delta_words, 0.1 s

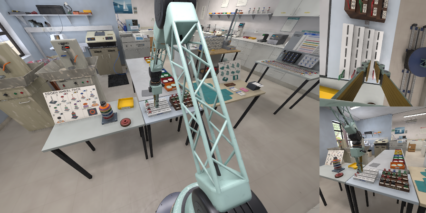R -34 674 807, 1 100 1, 33 1 -95, 18. Camera 786, 0 65 76, 100 0 0

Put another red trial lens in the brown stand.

R left 42 down 11 near 22 tipleft 1
